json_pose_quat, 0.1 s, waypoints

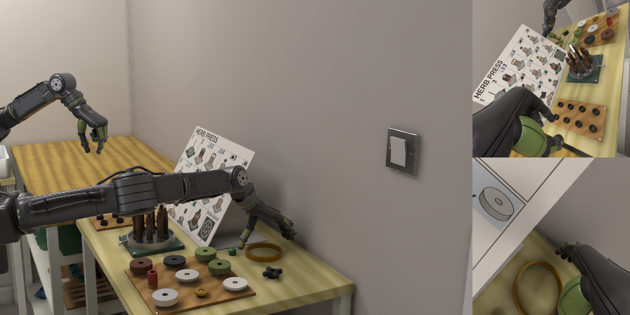R 719 -261 28, 1 -1 -100, 100 0 1, 96, tips 15 -25 116, 21 118 117, 4 119 118, -13 119 114, -28 116 93. L 425 245 215, 0 0 -100, -64 77 0, 12, tips 15 -28 124, 15 -66 126, 7 -43 74, -10 -40 66, -21 -39 60. Base. Camera -76 -1425 614, 50 83 -24, 86 -52 0
{"right": {"position": [0.719, -0.261, 0.028], "rotation": [0.009, 0.707, 0.707, 0.001], "gripper": 0.096, "thumb": [0.015, -0.025, 0.116], "index": [0.021, 0.118, 0.117], "middle": [0.004, 0.119, 0.118], "ring": [-0.013, 0.119, 0.114], "little": [-0.028, 0.116, 0.093]}, "left": {"position": [0.425, 0.245, 0.215], "rotation": [0.001, 0.341, -0.940, 0.002], "gripper": 0.012, "thumb": [0.015, -0.028, 0.124], "index": [0.015, -0.066, 0.126], "middle": [0.007, -0.043, 0.074], "ring": [-0.010, -0.040, 0.066], "little": [-0.021, -0.039, 0.060]}, "base": [0.000, 0.000, 0.000]}

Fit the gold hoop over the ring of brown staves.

{"right": {"position": [0.719, -0.261, 0.029], "rotation": [0.008, 0.706, 0.708, 0.002], "thumb": [0.015, -0.025, 0.115], "middle": [0.004, 0.118, 0.118], "little": [-0.029, 0.116, 0.093]}, "left": {"position": [0.425, 0.246, 0.215], "rotation": [0.001, 0.343, -0.940, 0.001], "index": [0.015, -0.065, 0.126], "middle": [0.006, -0.043, 0.073]}}
